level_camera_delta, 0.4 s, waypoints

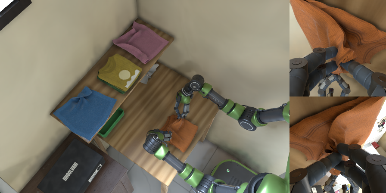R 144 1617 658, -14 69 -71, 75 -40 -53, 0, tips 0 -3 144, 12 7 148, -12 -2 144. L 68 1617 551, 62 69 36, -75 40 53, 0, tips 0 10 146, 12 -8 148, -12 -6 147. Base. Camera 2493, -4 90 44, 100 4 0

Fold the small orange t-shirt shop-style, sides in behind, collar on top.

R490522508495500492500t500527481i500469482m500480487 L488524508494500492500t500468479i500529484m500526485 B500500500
